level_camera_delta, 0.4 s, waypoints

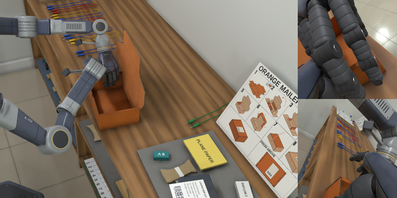R -208 1030 1317, -6 95 30, -17 -31 94, 96, tips 24 0 126, 22 116 119, 2 128 118, -13 102 123, -28 99 105. L -145 1089 1361, 0 100 -1, -36 1 93, 16, tips 15 -34 124, 21 -65 125, 4 -65 124, -12 -66 121, -28 -64 110. Base. Camera 1925, 3 65 76, 100 -4 0

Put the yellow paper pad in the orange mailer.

R533462419496529500500t490487496i500490505m502479507r500505499l499507496 L497460498501500500543t501524501i500482500m500482501r500483500l501479500 B500500500
